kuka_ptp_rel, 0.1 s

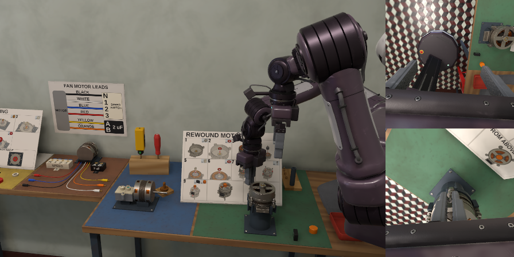R joints 111 35 -122 95 -70 16 -15, 517 -193 965, 0 0 -100, -30 -95 0, 8. L joints 163 16 -116 114 -55 62 -145, 343 21 1227, 0 0 -100, 41 -91 0, 110. Torso joints 754. Base. Camera 20 895 1606, 54 -77 -35, -82 -57 0

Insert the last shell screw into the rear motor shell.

R: PTP_REL {A1 -0.32, A2 -0.10, A3 -0.07, A4 -0.17, A5 0.23, A6 -0.20, A7 -0.02}
R: GRIP(5.5)
